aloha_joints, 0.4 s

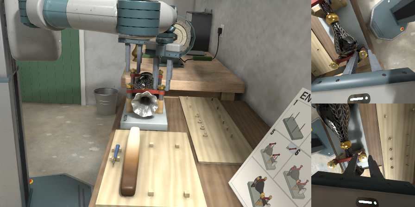R joints 91 57 -92 123 -90 89 13, 500 -284 938, 0 0 -100, 81 -59 0, 37. L joints 94 10 -92 117 92 -87 -12, 437 -49 949, 0 0 -100, -88 48 0, 37. Torso joints 683. Base. Camera 180 -1302 1237, 27 91 -33, 96 -26 5
[1.639, 0.177, -1.609, 2.040, 1.614, -1.522, -0.211, 0.29, 1.593, 0.989, -1.597, 2.155, -1.569, 1.556, 0.225, 0.29, 0.683, 0.000, 0.000, 0.000]

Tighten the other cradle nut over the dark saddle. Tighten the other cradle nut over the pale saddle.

[1.655, 0.174, -1.627, 2.039, 1.622, -1.505, 0.805, 0.29, 1.596, 0.988, -1.603, 2.153, -1.566, 1.552, -0.791, 0.29, 0.684, 0.000, 0.000, 0.000]
